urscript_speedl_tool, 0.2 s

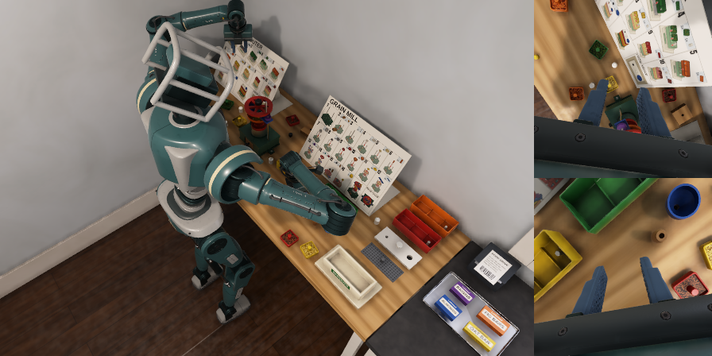R 140 1250 882, 30 95 4, 20 -3 -98, 43. L -116 1008 1448, 0 97 25, 100 0 1, 37. Base. Camera 1371, 0 79 61, 100 0 0

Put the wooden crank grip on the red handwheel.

speedl(in_tool([0.010, 0.182, 0.129, -0.23, 0.11, 0.91]), a=5) # right
rq_move(155) # right
speedl(in_tool([0.000, 0.000, 0.000, 0.00, 0.00, 0.00]), a=5) # left
rq_move(168) # left
set_base([0.000, 0.000, 0.00])
